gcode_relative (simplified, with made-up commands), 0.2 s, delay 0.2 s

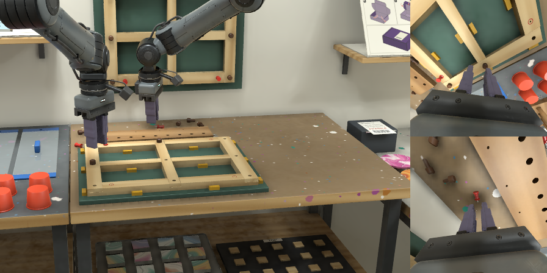R 397 -128 36, 8 -7 -99, -76 64 -10, 16. L 142 136 86, 0 0 -100, -50 87 0, 27. Base. Camera -1243 595 608, 83 -46 -33, -48 -88 2

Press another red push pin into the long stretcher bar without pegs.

T1 G91 G1 X0.4 Y-0.6 Z-5.2 A0.0 B0.1 C0.5 S0.4
